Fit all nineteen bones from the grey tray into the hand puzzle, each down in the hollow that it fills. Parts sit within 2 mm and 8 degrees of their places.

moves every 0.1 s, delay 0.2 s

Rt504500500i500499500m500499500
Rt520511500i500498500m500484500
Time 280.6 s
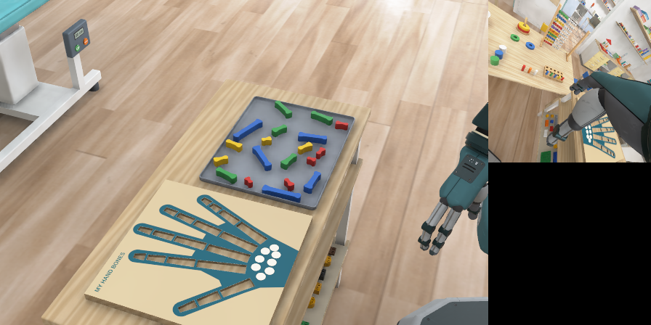C539 R587685431501600500425500434096t515488623i521606624m504606625e669604509

Rt519520502i501485504m500479501
Rt515537502i502479504m499484502
Rt507535500i502479503m500480497
Rt505533497i501479501m500480496
Rt506521496i499479499m501481495
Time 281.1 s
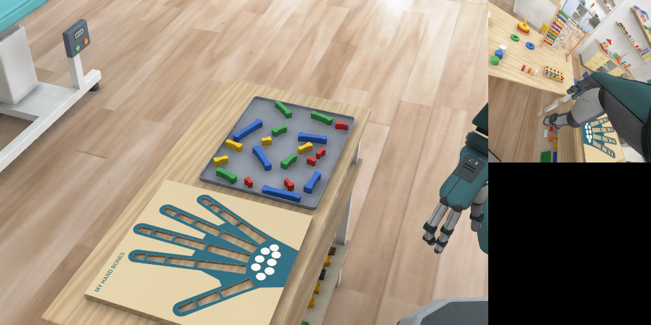C539 R587685431500600500425500434059t535514626i523588628m504587627e669604509

Rt507511496i498479497m501482493
Rt507505498i498480496m501483492
Rt507502498i499483495m500484491
Rt507501498i499487495m500485490
Rt508501497m500486488
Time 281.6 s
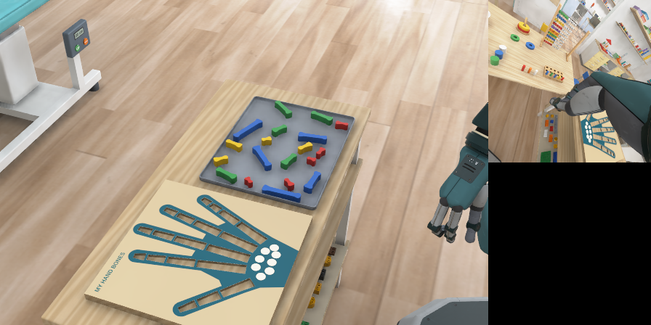C539 R587685431500600500425500434001t545541621i521557626m505556616e669604509

Rt507500498i499495497m500487488
Rm500489487
R498501503500502499500m501490486
R495502507500504499500m501491485
R489504515499509497500m500494487
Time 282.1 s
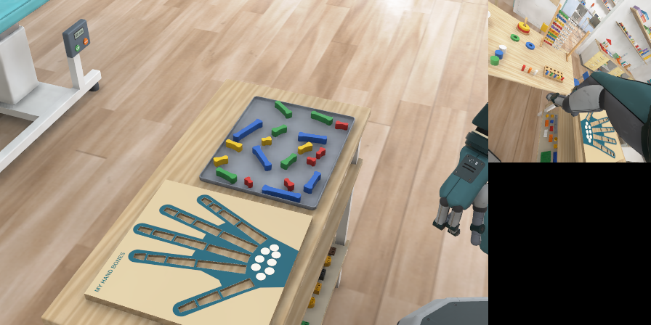C539 R587685431501600500425500434000t555541618i520545620m505535598e669604509

R483507525498516495500m500497490
R477510537497522493500m500500492
R473513550496529492500m500502494
R472514559496533491500m500502495
R475515563496534491500m500503495
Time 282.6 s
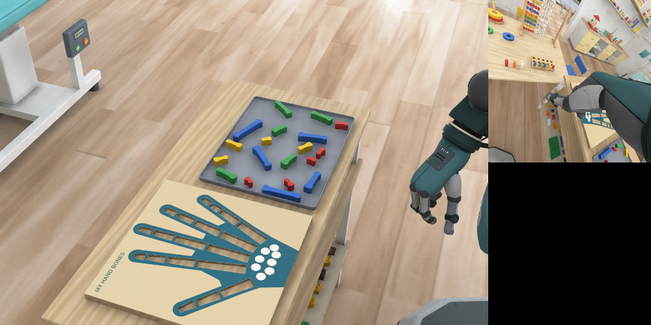C539 R579689443509599494409506458000t555541618i520545620m505529580e669603506

R479515565495534492500m500503495
R484514568495535492500m500503495
R490514569495535492500m500503495
R495514570495535493500m500503495
R500513570495535494500m500504496
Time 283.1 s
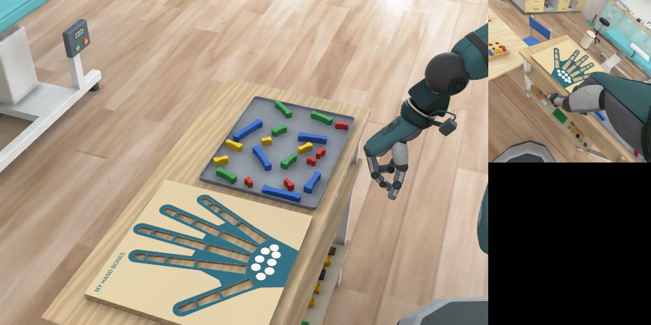C539 R568697474517595475404522519000t555541618i520545620m505533572e667603500

R505514569494535494500m500504496
R510514568494535495500m500504497
R515513567494535495500
R521513566494535496500m500502499
R525513563494535496500
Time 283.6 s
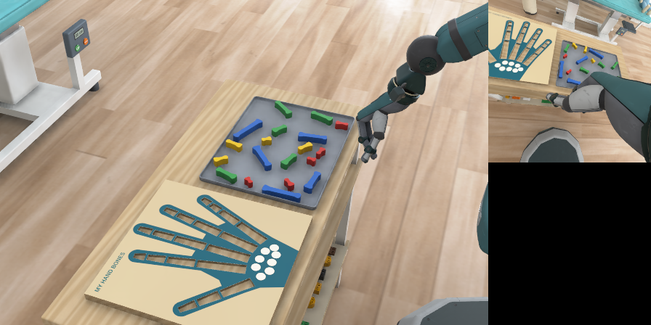C539 R568704506505590456438537569000t555541618i520545620m505539565e662602497

R530513560494535496500
R535513558494535496500
R539513554494535497500
R542512551494535497500
R546512547494535497500
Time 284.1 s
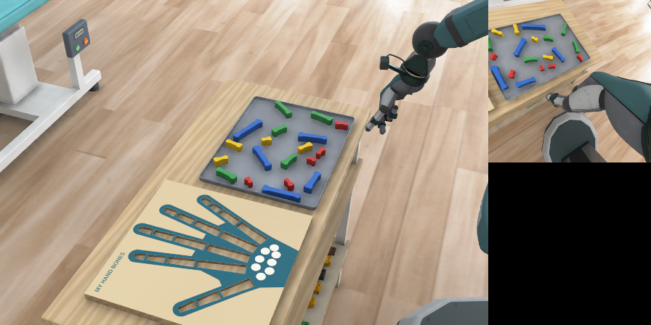C539 R580710536479584450496550587000t555541618i520545620m505541564e658602497

R549512543494536497500
R551512538494536498500
R553512533494535498500
R555512527494535498500
R556512523494536498500
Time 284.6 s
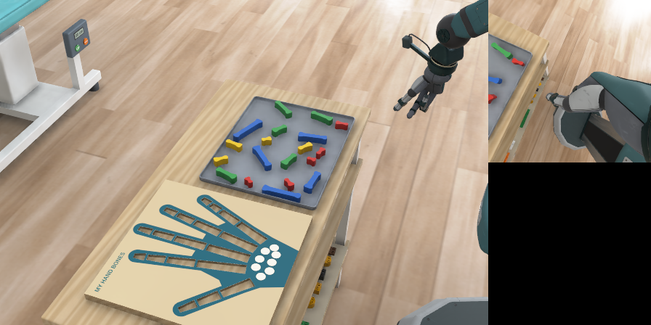C539 R602717559454581464551558564000t555541618i520545620m505541564e655602500

R551510517495532499500
R542508511496526499500
R530506506497519499500
R519504503498512500500
R510502501499506500500
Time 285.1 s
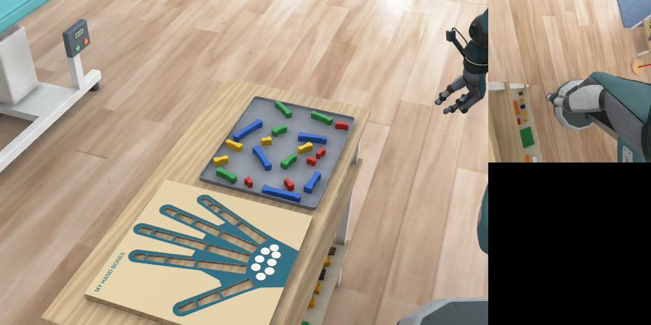C539 R627722570441580487577560520000t555541618i520545620m505541564e655602504

hold
hold
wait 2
B500500501
B503500507
B508500518
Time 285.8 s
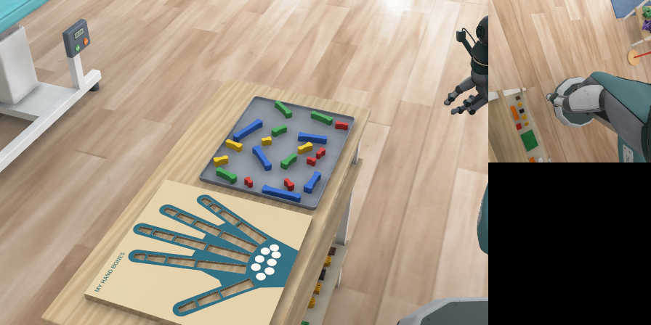C539 R631723570441580490579560513000t555541618i520545620m505541564e655603505

B513500530
B518501541
B522501550
R499500500 B525501558
B528502566
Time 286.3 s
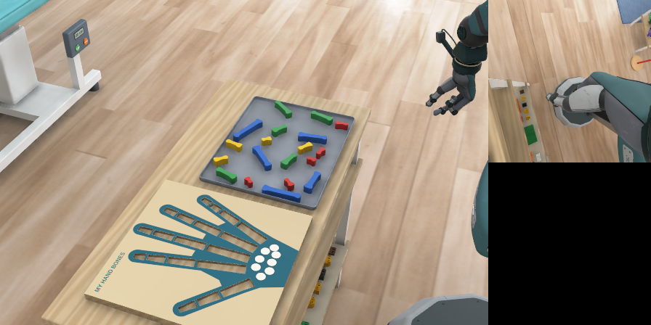C539 R617723568442580484577560521000t555541618i520545620m505541564e649603506

B531502572
R499500499 B533502574
B534502577
B534503578
B533502575
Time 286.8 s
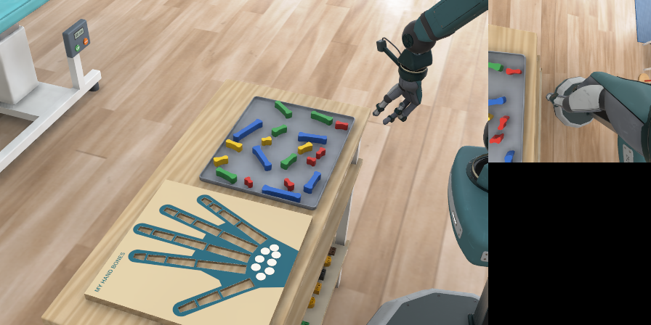C539 R583723557448580470569560541000t555541618i520545620m505541564e631603506

B531502570
B528502566
B525502559
B522501549
R501500501 B518501539
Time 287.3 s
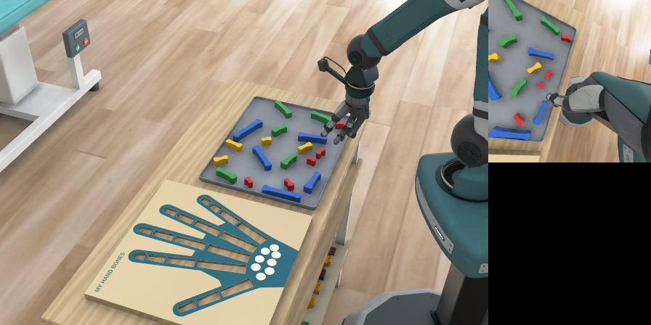C539 R552723537458580457555560558000t555541618i520545620m505541564e612603500

B513501530
B508501518
hold
R500500501
hold
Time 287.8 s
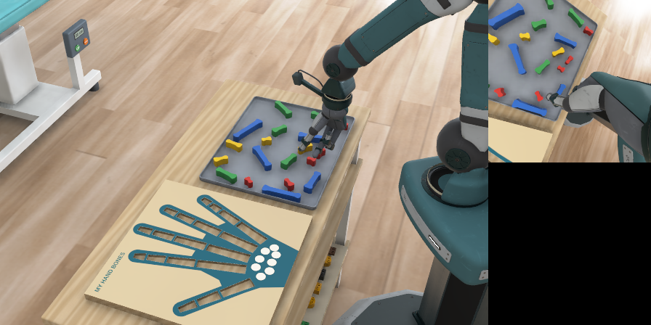C539 R541723526464580452548560564000t555541618i520545620m505541564e603603496

hold
hold
R501503500
R501507500
R501514501
R502519501
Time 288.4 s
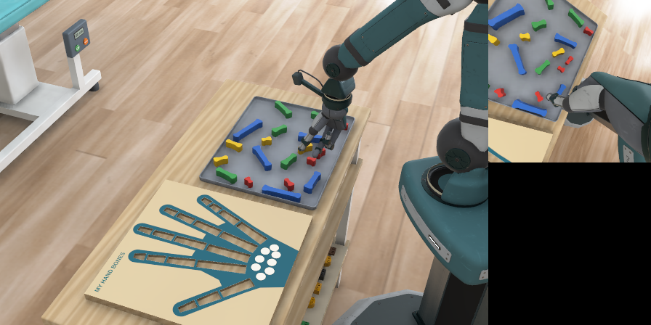C539 R541723527463580452548560564000t555541618i520545620m505541564e603603496

R504524501
R505527501
R505525501
R504520501
R504514501
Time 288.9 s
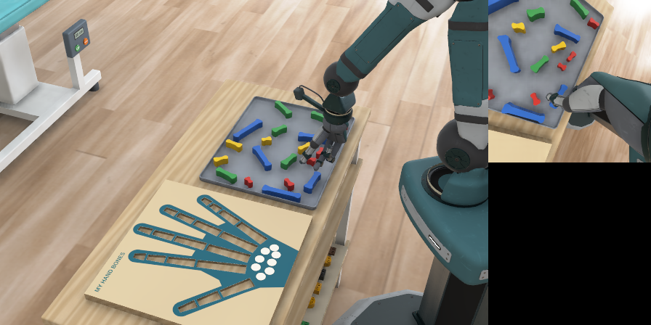C539 R543734527464580452548560564000t555541618i520545620m505541564e594604502

R503508501
R502504501
R501502500
hold
hold
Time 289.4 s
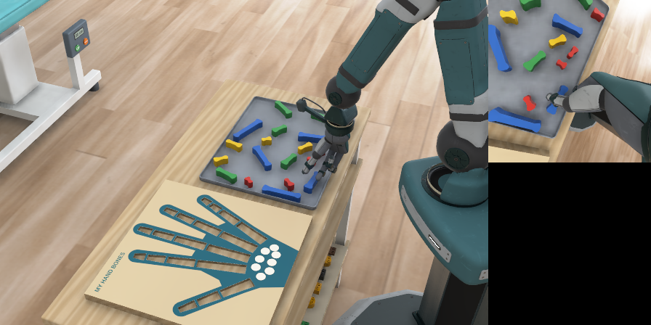C539 R544741528464580452548560564000t555541618i520545620m505541564e589606506

hold
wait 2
R500505500t500499500i500501500
R500510500500501500500
R500511499
R500509499t500499500i500499500
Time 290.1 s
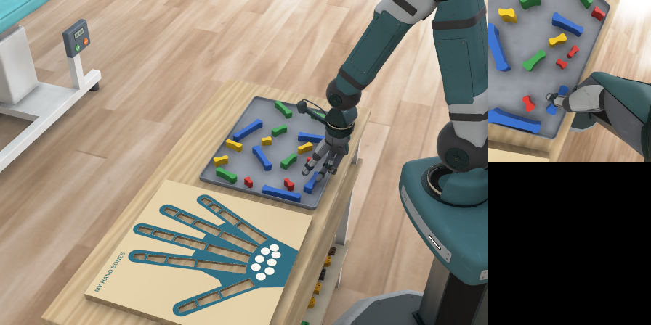C539 R544743528463580452548560564000t555541618i520545620m505541564e588606507

R501506500
R500504501i500499500
Ri500501500
hold
Rt500501500
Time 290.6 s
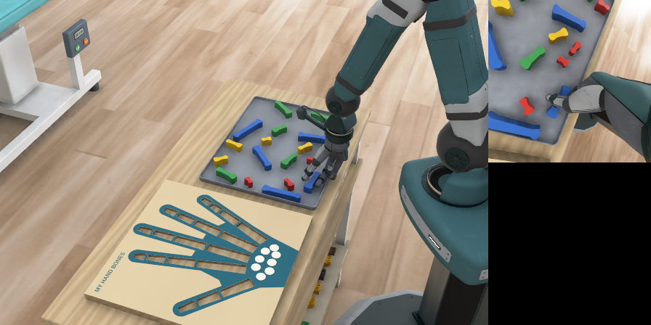C539 R544747528463580452549560563000t555540618i520545620m505541564e584608510

Ri500500499
Rt497503500
Ri500499500
Rt497503500i500499500
Rt497503500
Rt497503500
hold
Rt497501500
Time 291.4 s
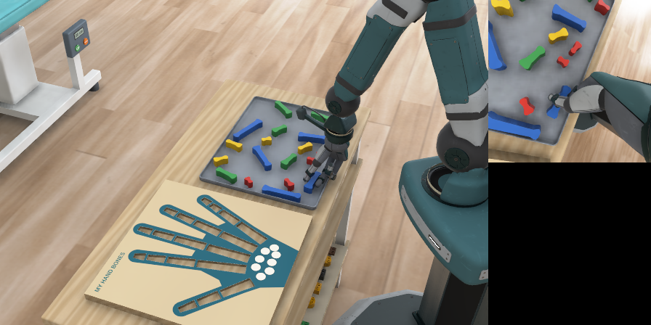C539 R544747528463580452549560563000t551544618i520545619m505541564e584608510

Ri500501500
Rt497502500
Rt498503500i500501501
hold
Ri500499500
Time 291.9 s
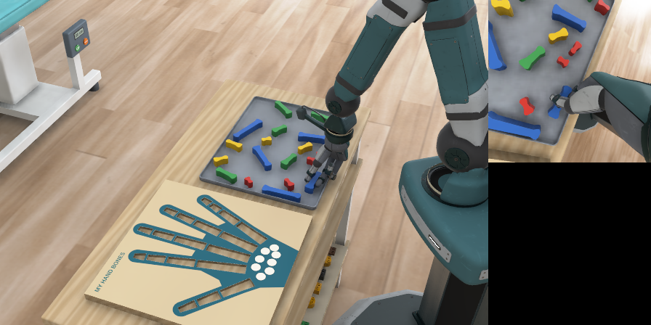C539 R544747528463580453549560563000t548545618i520545619m505541564e584608510

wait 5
R500499500
R500494499
R501488499
R500483500
R500481501
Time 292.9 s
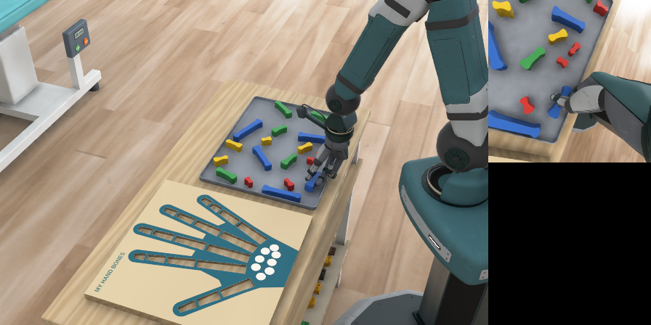C539 R544745528463580453549560563000t548547619i520545620m505541564e585607509

R500487500
R500495500
hold
hold
R498494497500496500500
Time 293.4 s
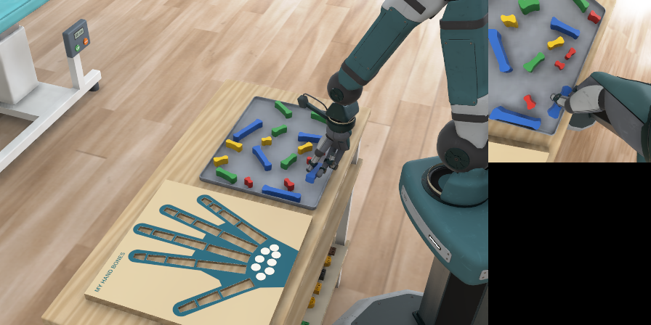C539 R545738528463580453549560563000t548547618i520545620m505541564e592605504

R495489493500492500500
R491492487500486500500
R487498481500479500500
R482500473500471499500
R477500467500465500500
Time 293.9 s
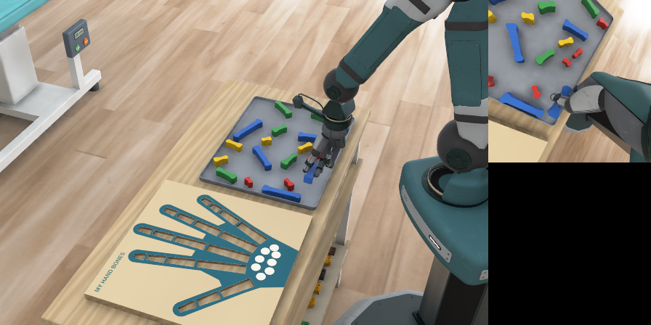C539 R542735523471580447538560570000t548547618i520545620m505541564e594604502

R474500465500462500500
R473500465500462500500
R472500465500462500500
R472500463500462500500
R471500462500462500500
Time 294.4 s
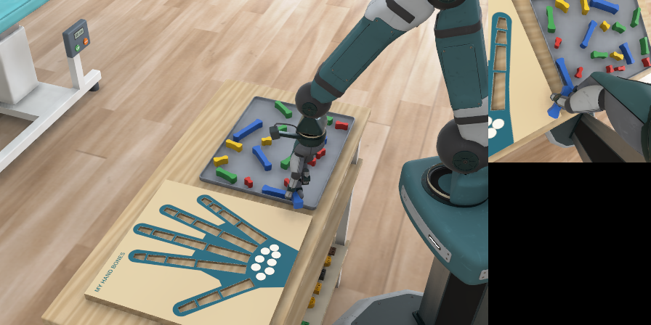C539 R531736505511580441486560578000t548547618i520545620m505541564e586606499

R470499462500462501500
R469500461500462501500
R468500460500462501500
R468500459500462500500
R468501459500462500500
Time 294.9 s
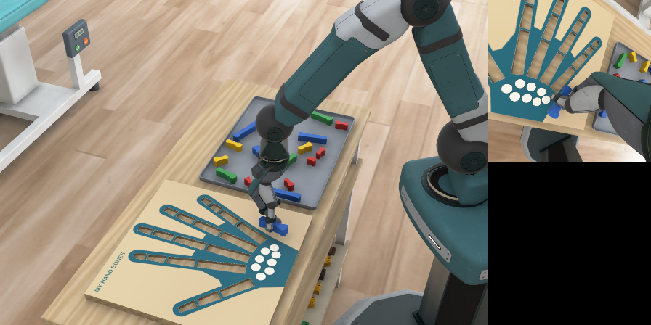C539 R517736484548580463437560549000t548547618i520545620m505541564e573610493

R469502458500462501500
R470502457500463501500
R474502462500468501500
R480503471500476501500
R487502481500484500500
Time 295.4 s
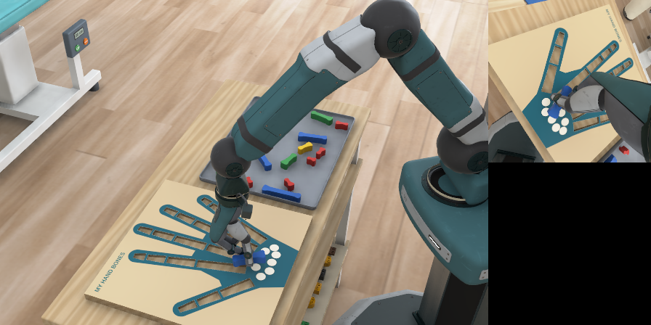C539 R501736462561579503421561496000t548547618i520545620m505541564e560619482

R492501488500490500500
R495502492500494501500
R497502494500496501500
R498502496500497500500
R499503498
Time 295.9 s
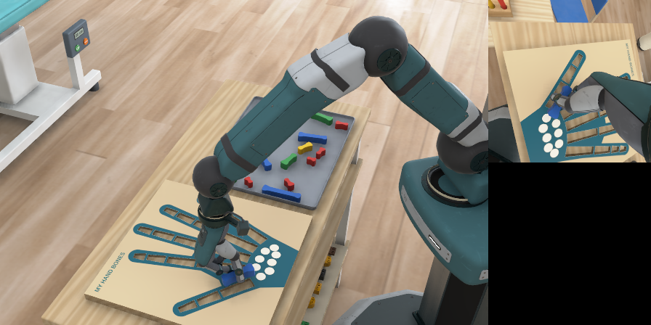C539 R496737454558580517424560477000t548547618i520545620m505541564e554624476

R499503499
hold
hold
R500500500
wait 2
R499502501500499500500
R499503501
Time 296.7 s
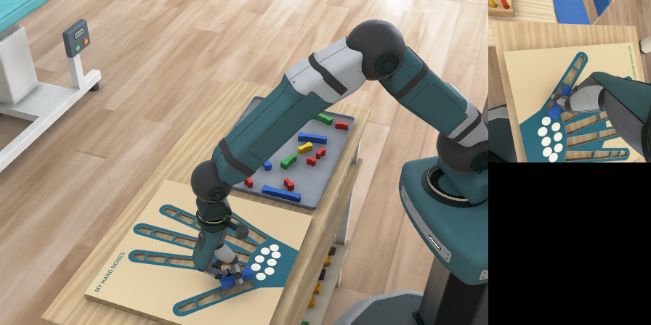C539 R495739453558580518424560476000t548547618i520545620m505541564e553626475

R499503500
R500503498
R500504498
R500504499
R500503499
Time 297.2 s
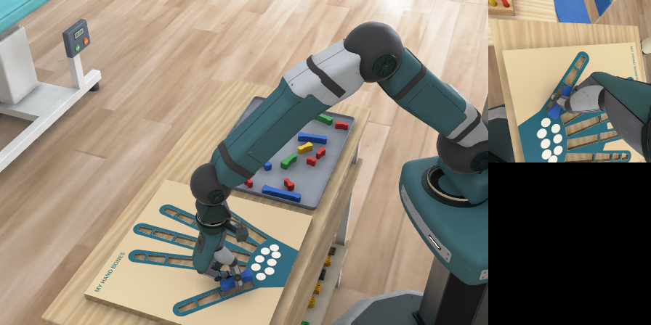C539 R495740453557580519424560475000t548547618i520545620m505541564e553626475

R501503499
R501505500
R500506500
R500506500
R500505500
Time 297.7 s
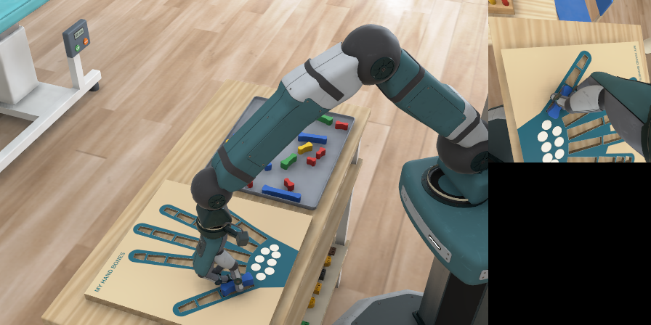C539 R495743453557580519424560475000t548547618i520545620m505541564e552627474

R500503500
hold
hold
Rt506490502i501501500
Rt516484499
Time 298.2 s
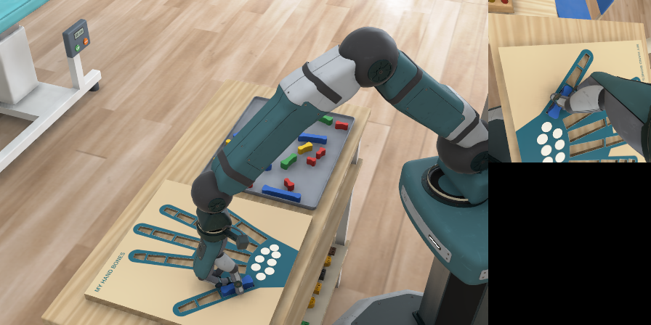C539 R495744453557580519424560475000t548547619i520545620m505541564e551628474

Rt517478499
Rt514494496i501502501
Rt502505497i500503501
Rt497511499i500503502
Rt495508500i499503502
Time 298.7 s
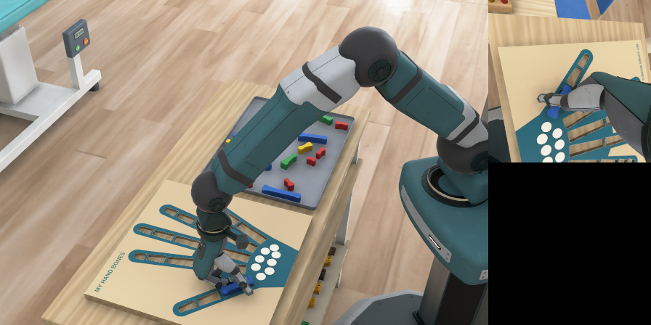C539 R495744453557580519424560475000t567529617i521545619m505541564e551628474

hold
Ri499500500
Ri500499499
Ri500498499
Ri501498499
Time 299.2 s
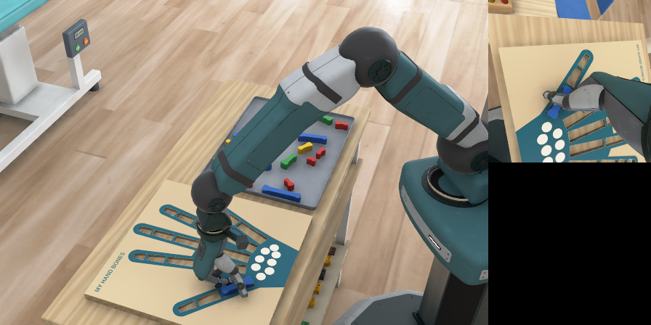C539 R495744453557580519424560475000t562539617i520546620m505541564e551628474

hold
R500499500i501500500
R500494501i500501500
R500489502
R502484506t498501500
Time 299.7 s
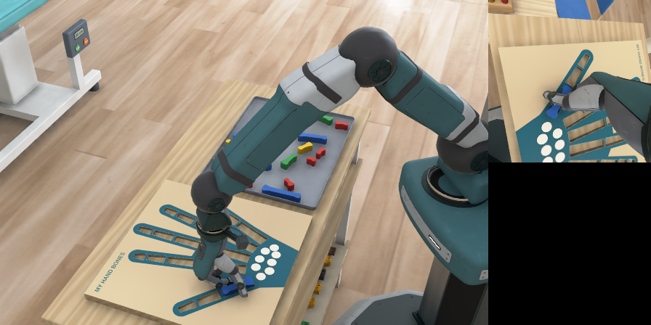C539 R495744453557580519424560475000t562539617i521545619m505541564e551628474

R505482512t496501501
R508488523t495501501
R513496534500499500500t496501501
R517499546t497501501
R521499556500499500500
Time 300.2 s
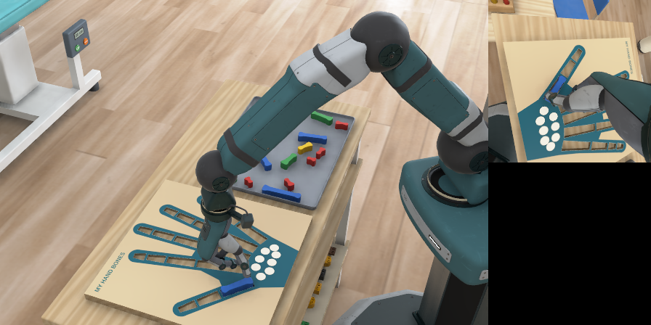C539 R498737461557580519424560475000t558541617i521545619m505541564e555623478

R523500561500498500500
R523500561
R523500560500498499500
R523500561
R523500561
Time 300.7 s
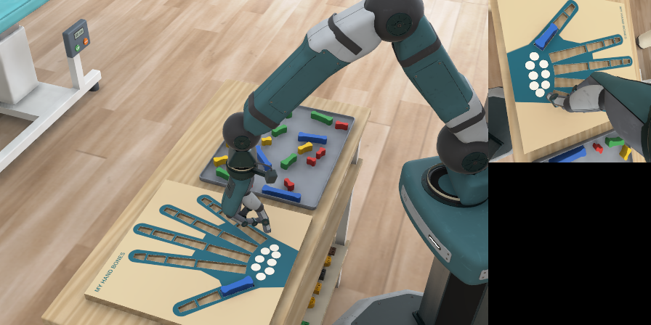C539 R508737492556580520424560473000t555541618i521545619m505541564e562616491

R523500561500498500500
R523500560
R523500561500498500500
R523499561
R523500561500498500500
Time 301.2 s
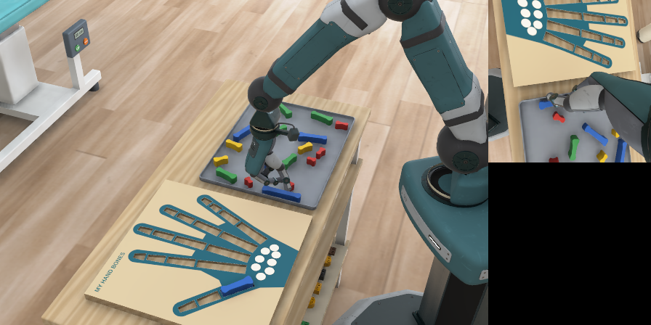C539 R520737525556580522425560471000t555542618i521545619m505541564e569614504

R523503561
R522506560500498500500
R519507551
R515507540
R509506528
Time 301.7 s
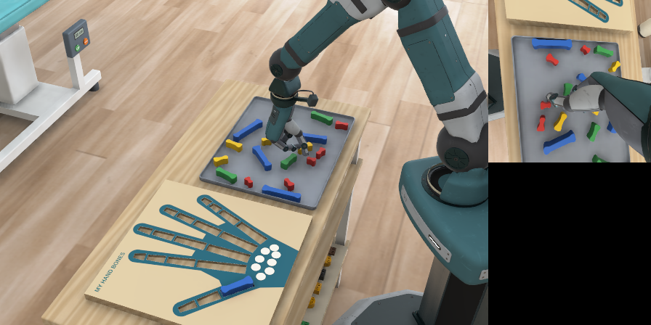C539 R532738558556580523426560469000t555542618i521545619m505541564e572616519

R505505517500499500500
R502503507
hold
R500500500
hold
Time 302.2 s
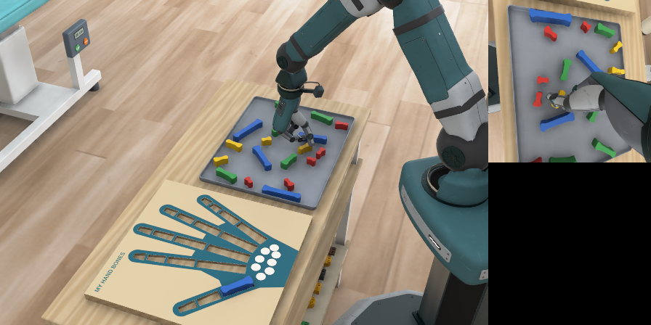C539 R536741569556580523427560468000t555542618i521545619m505541564e572619527

hold
R499505500t500499500
R499510500
R499511501
R500509500t500499500
R500506500t500499500
R500504500t500499500
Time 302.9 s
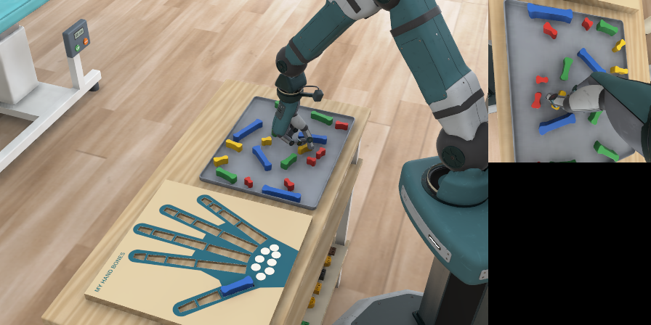C539 R535744569556580523427560468000t555541618i521545619m505541564e571621528

Rt500499500
Rt500499500
Rt500499500
hold
Rt497503500
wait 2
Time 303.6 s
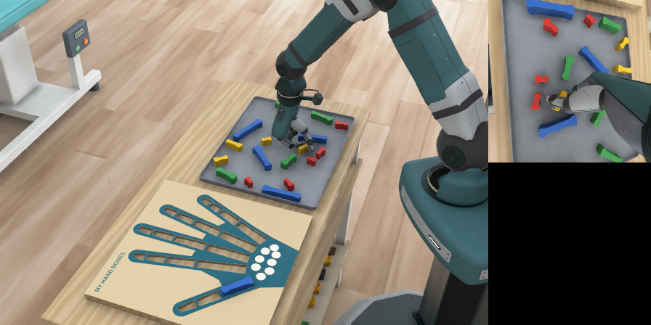C539 R536746569555580524427560468000t555539618i521545619m505541564e570622529

Rt497503500
Rt497503500
hold
Rt497502500
Rt497502500
hold
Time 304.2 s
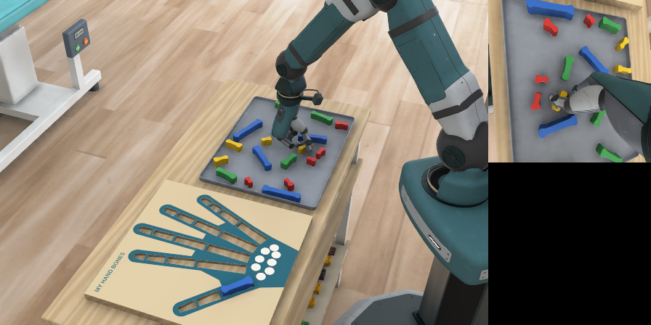C539 R536746569555580524427560468000t550544618i521545619m505541564e570622529

Rt497502500
Rt497503500i500499500
hold
Rt497503500
Rt498502500
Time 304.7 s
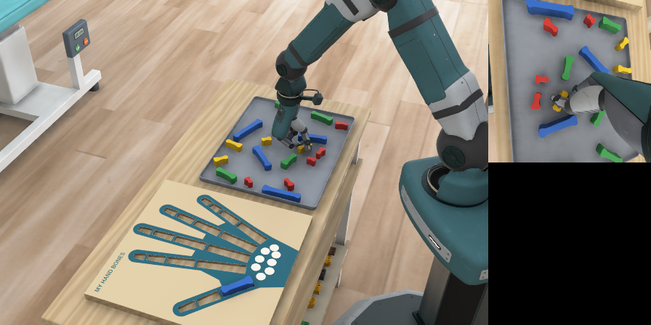C539 R536746569555580524427560468000t547546619i521545619m505541564e570622529

hold
R500499500
R500495500
R500489500
R500482500
R500479500
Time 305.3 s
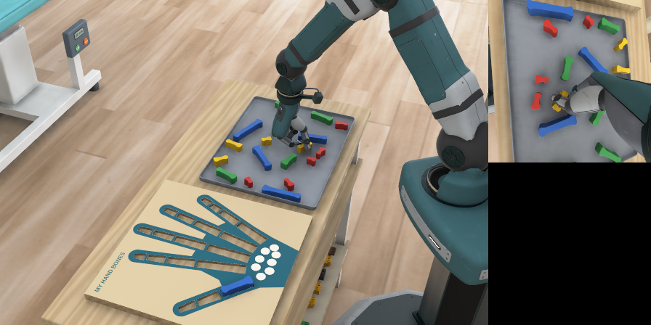C539 R536745569556580524427560468000t547546619i521545620m505541564e570621528

R500486500
hold
hold
hold
R496494497500502500500
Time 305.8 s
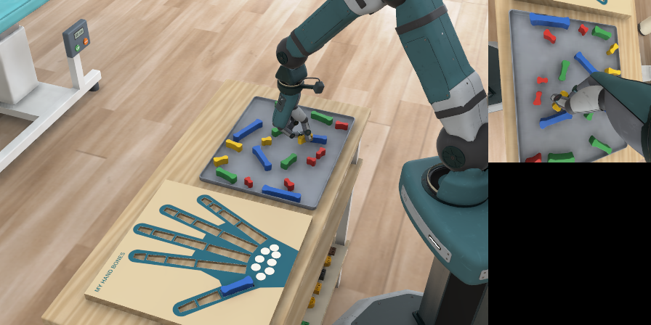C539 R535738569555580524427560468000t547546619i521545620m505541564e573618525

R492490493500504500500
R485493486500506500500
R478498480500510500500
R469500473500514500500
R463500467500517500500
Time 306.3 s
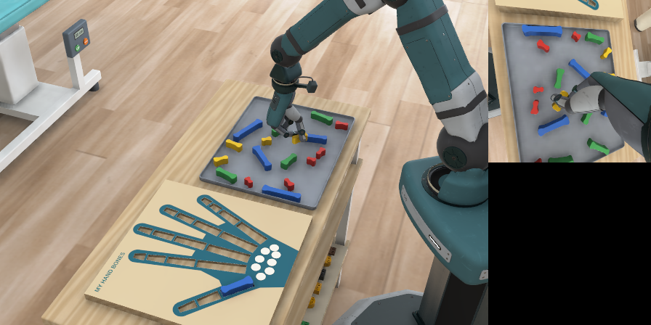C539 R531735564557580519424560474000t547546619i521545620m505541564e573617523

R460500464500518500500
R461500463500519500500
R461500463500519500500
R460500463500519500500
R460501463500519500500
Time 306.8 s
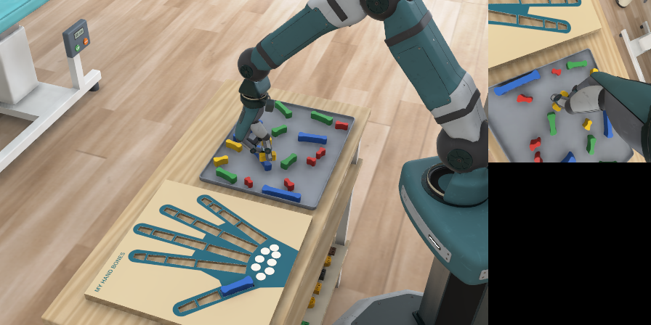C539 R511735545560580500420560500000t547546619i521545620m505541564e564620517

R461500463500519501500
R461500462500518501500
R461501462500518500500
R460502462500519500500
R462504464500518501500
